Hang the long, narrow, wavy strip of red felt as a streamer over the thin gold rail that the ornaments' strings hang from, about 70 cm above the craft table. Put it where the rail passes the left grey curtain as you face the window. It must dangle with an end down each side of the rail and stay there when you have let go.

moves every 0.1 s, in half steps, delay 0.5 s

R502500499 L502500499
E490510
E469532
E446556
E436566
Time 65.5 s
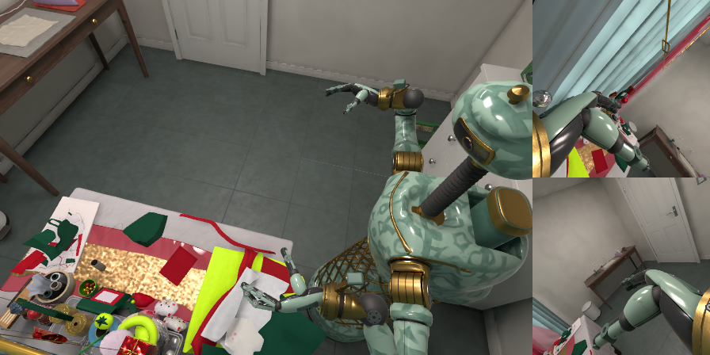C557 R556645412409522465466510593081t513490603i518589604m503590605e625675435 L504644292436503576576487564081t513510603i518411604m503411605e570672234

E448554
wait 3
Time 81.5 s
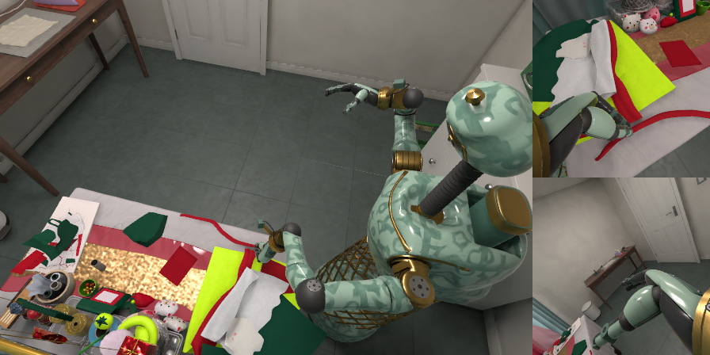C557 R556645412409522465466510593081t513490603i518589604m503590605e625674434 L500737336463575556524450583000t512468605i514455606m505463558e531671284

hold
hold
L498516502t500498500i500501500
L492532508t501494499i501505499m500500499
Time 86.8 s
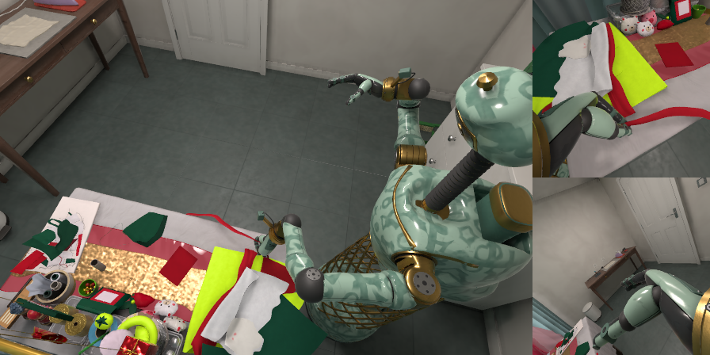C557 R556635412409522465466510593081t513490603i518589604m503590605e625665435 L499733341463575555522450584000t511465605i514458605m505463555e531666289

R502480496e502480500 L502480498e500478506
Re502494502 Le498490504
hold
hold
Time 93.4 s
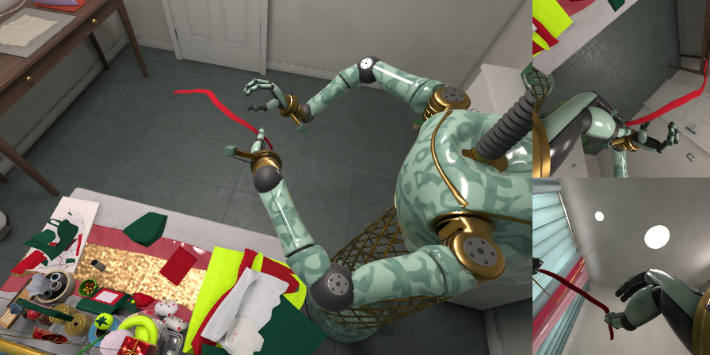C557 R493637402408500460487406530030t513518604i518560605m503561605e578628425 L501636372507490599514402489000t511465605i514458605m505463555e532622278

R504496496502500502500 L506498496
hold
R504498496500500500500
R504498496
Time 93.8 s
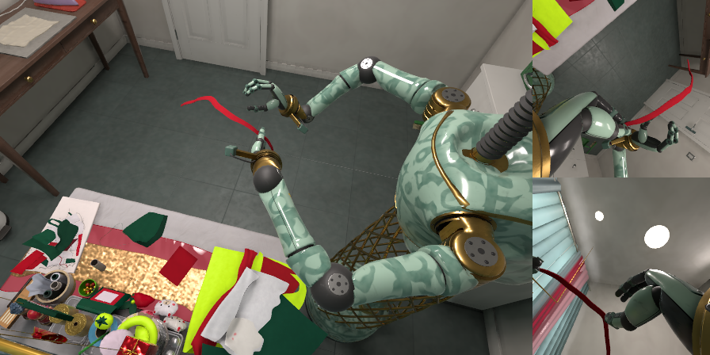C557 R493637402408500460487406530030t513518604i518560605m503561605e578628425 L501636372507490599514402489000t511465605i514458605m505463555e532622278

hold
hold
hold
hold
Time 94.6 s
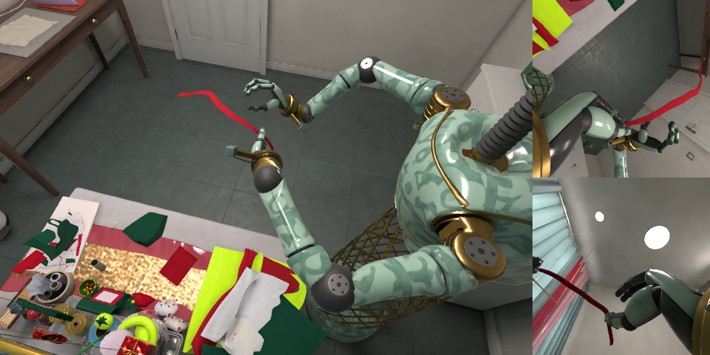C557 R494637402408500461487405530030t513518604i518560605m503561605e578628425 L501636371507490599514402489000t511465605i514458605m505463555e532622278

hold
hold
hold
hold
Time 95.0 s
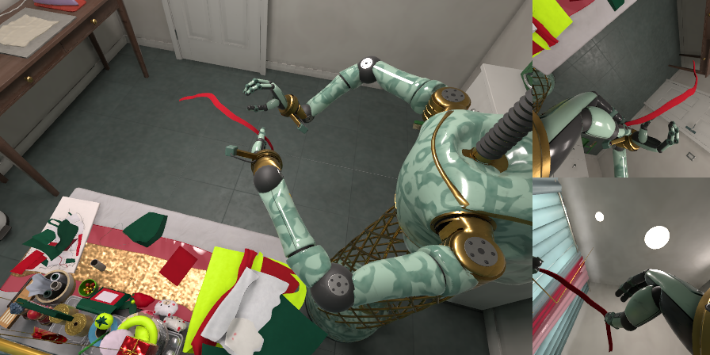C557 R494637402408500460487405530030t513518604i518560605m503561605e578628425 L501636372507490599514402489000t511465605i514458605m505463555e532622278

hold
hold
hold
hold
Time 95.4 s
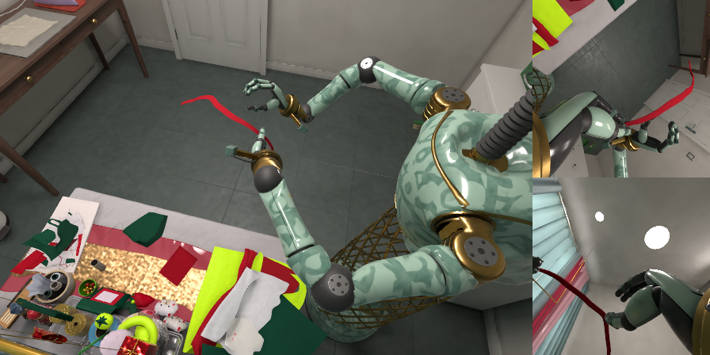C557 R494637402408500460487405530030t513518604i518560605m503561605e578628425 L501636371507490599514402489000t511465605i514458605m505463555e532622278

hold
hold
hold
hold
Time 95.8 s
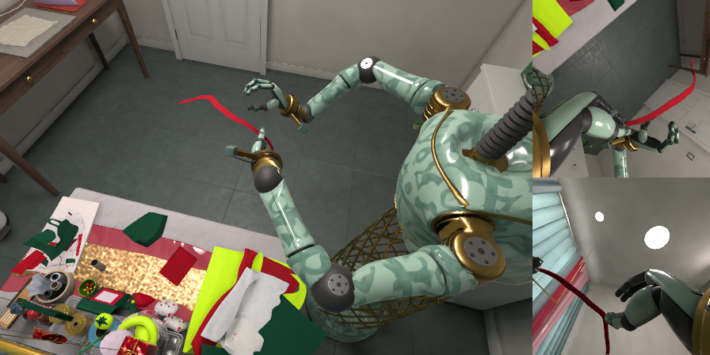C557 R494637402408500460487405530030t513518604i518560605m503561605e578628425 L501636371507490599514402489000t511465605i514458605m505463555e532622278

hold
hold
hold
hold
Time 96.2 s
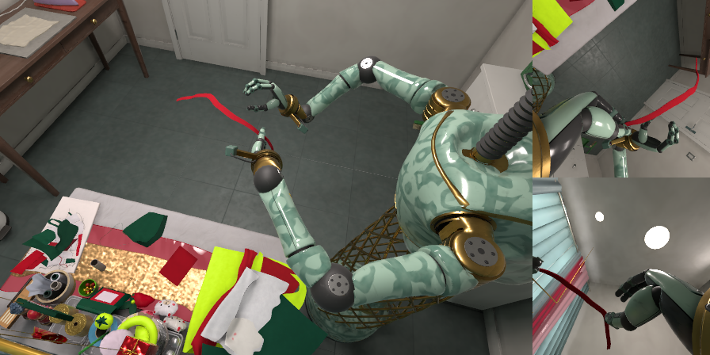C557 R494637402408500460487405530030t513518604i518560605m503561605e578628425 L501636371507490599514402489000t511465605i514458605m505463555e532622278

hold
hold
hold
hold
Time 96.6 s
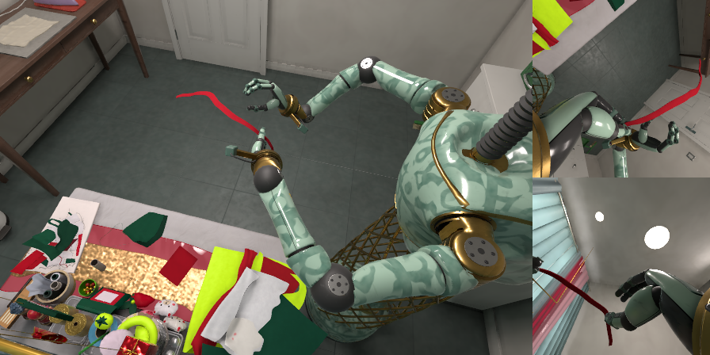C557 R494637402408500460487405530030t513518604i518560605m503561605e578628425 L501636371507490599514402489000t511465605i514458605m505463555e532622278

hold
hold
hold
hold
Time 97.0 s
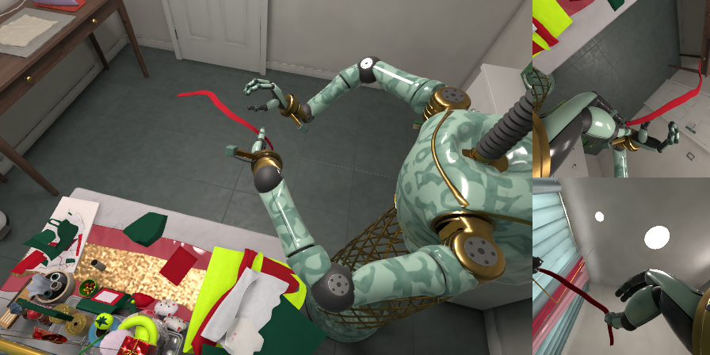C557 R494637402408500460487405530030t513518604i518560605m503561605e578628425 L501636371507490599514402489000t511465605i514458605m505463555e532622278

hold
hold
hold
hold
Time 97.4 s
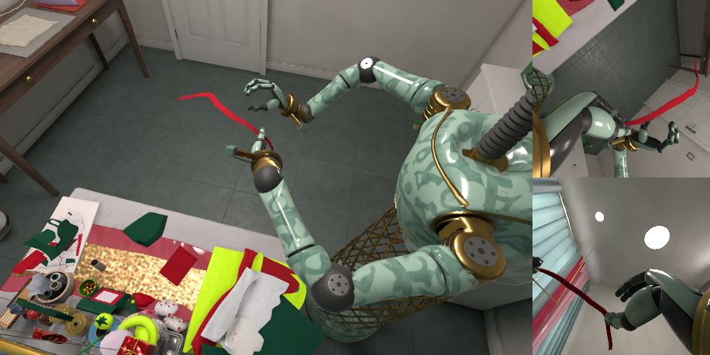C557 R494637402408500460487405530030t513518604i518560605m503561605e578628425 L501636371507490599514402489000t511465605i514458605m505463555e532622278

hold
R488492486504492502500t500503500i500498500m500498500
R470484474510484506500t500505500m500499500
R456480466514478508500t501514497i500492498m500496499
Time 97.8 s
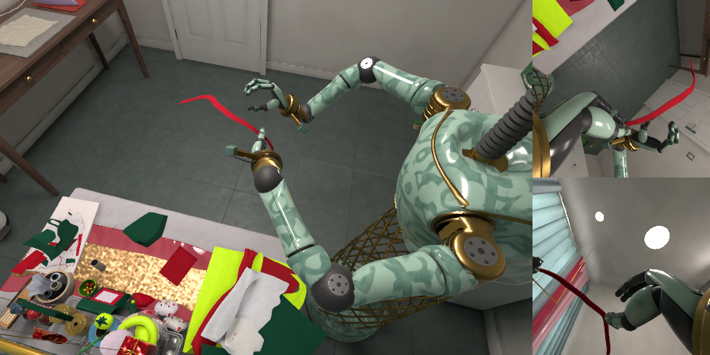C557 R494637402408500460487405530030t513518604i518560605m503561605e578628425 L501636371507490599514402489000t511465605i514458605m505463555e532622278

R448478462514476506500t500502500i500499500m500499500
R452482460510480504500t500507498i500495499m500496499
R460486464506488504500t499495501i500501501m500499500
R472490470504496504500t500502500i500498500m500499500
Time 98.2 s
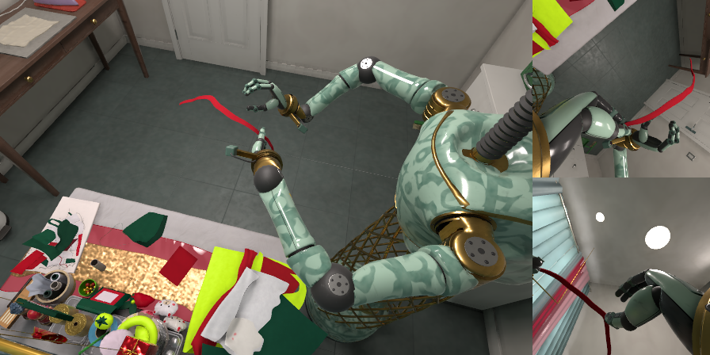C557 R492636401409500458487405528029t513518604i518560605m503561605e577628424 L501636372507490599514402489000t511465605i514458605m505463555e532622278

R484494476t500495502i500502501m500500501
R498496486500500500500t500497501
hold
hold
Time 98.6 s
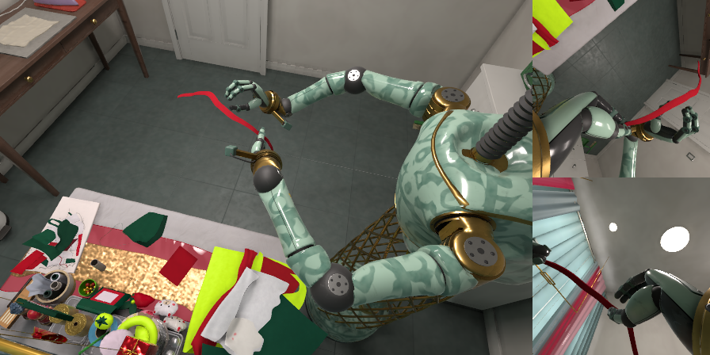C557 R481632393418500443488402517018t513526603i518556605m503558605e566630413 L501636371507490599514402489000t511465605i514458605m505463555e532622278

R512498498t500505500i500496500m500495500
Ri500495500
Rt500505500i500495500m500494500
Rt500505500i500495500m500494500
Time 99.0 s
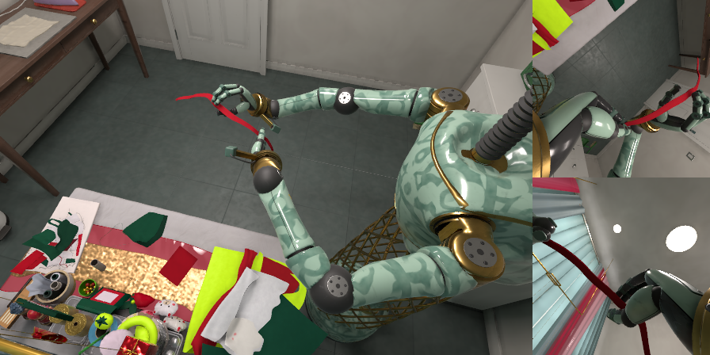C557 R475631389419500441489402515020t513524604i518556605m503557605e560636401 L501636371507490599514402489000t511465605i514458605m505463555e532622278

Rt500505500i500495500m500494500
Rt500505500i500494500m500494500
Rt500505500i500494500m500494500
Rt500505500i500494500m500494500
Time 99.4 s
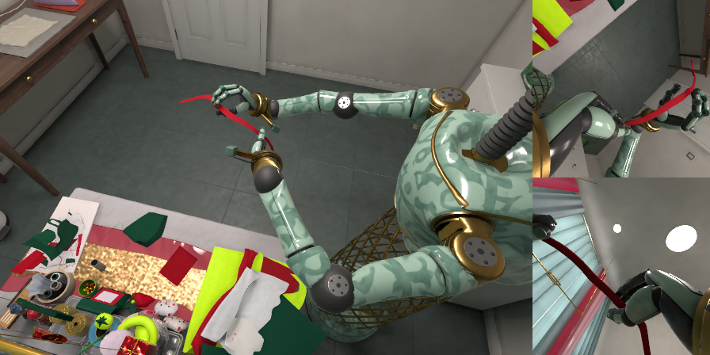C557 R474632389419500441489402515015t513526605i518553605m503553606e560637399 L501636371507490599514402489000t511465605i514458605m505463555e532622278

Rt500505500i500494499m500494499
Rt500507499i500493498m500494499
Rt500511496i499492497m500495497
Rt503527488i498483492m501490494
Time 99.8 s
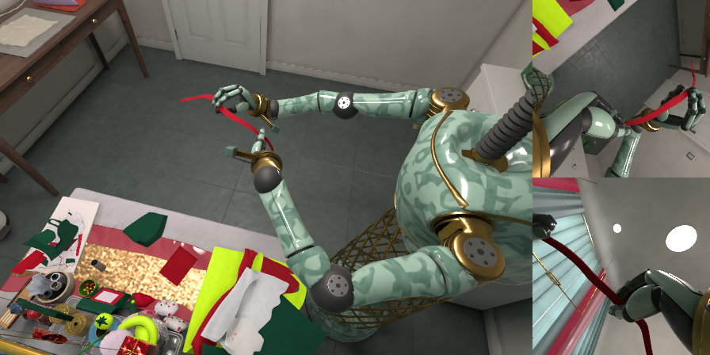C557 R474632389419500441489402515003t513531605i518548606m503547606e560637399 L501636371507490599514402489000t511465605i514458605m505463555e532622278

Rt505539478i496475486m502486491
Rt506542475i497473484m502485491
hold
hold
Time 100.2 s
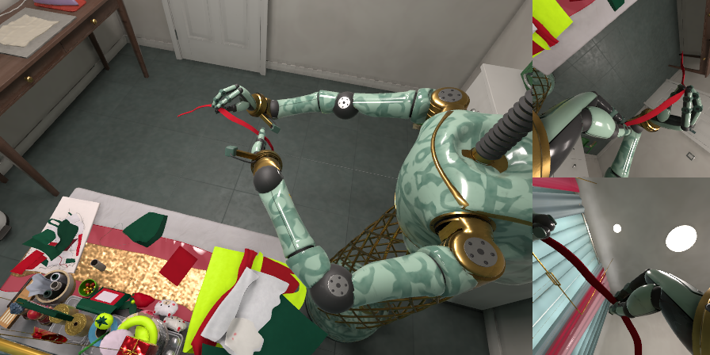C557 R474632389419500441489402515000t513532606i518544606m503542607e560637399 L501636371507490599514402489000t511465605i514458605m505463555e532622278

hold
R512494494
Re502500500
R516496492
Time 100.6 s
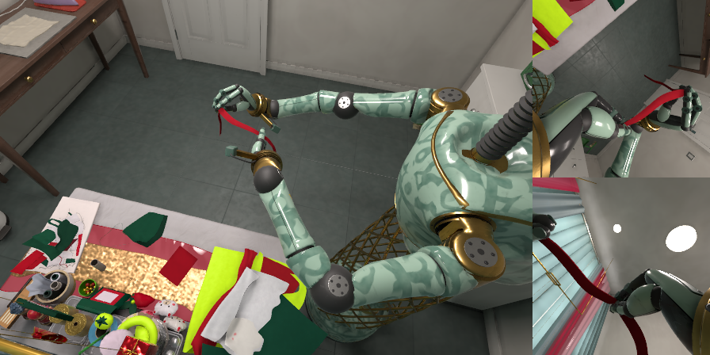C557 R474632389419500441489402515000t512535605i518543606m503541605e560637399 L501636371507490599514402489000t511465605i514458605m505463555e532622278

R518496492
R518496492
R518498494496500496500
R514498496478500484500
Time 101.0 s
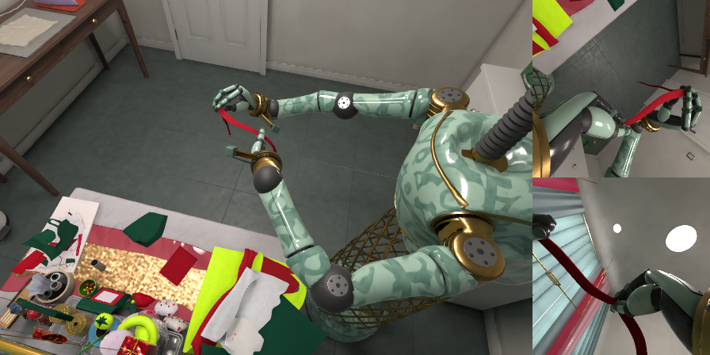C557 R474631389419500441489402515000t512535605i518543606m503541606e560637398 L501636371507490599514402489000t511465605i514458605m505463555e532622278

R512496496460500472500
R510498496450500464500
R508498496440500456500
R506498496430500450500
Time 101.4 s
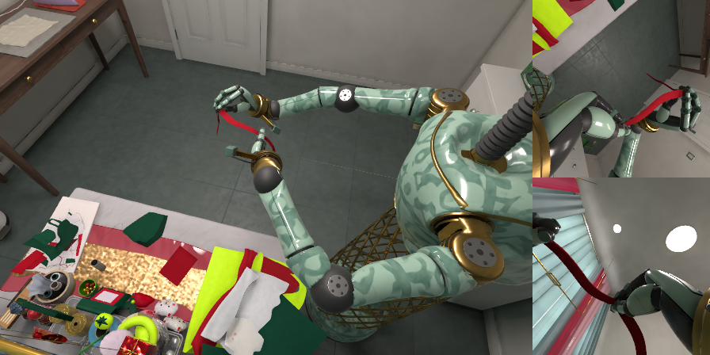C557 R475631388419500441489402515000t512535605i518543606m503541606e561634403 L501636371507490599514402489000t511465605i514458605m505463555e532622278

R506500494426498448500t506538476
R504500496426498448500
R504498498426500448500
R504498498426500448500
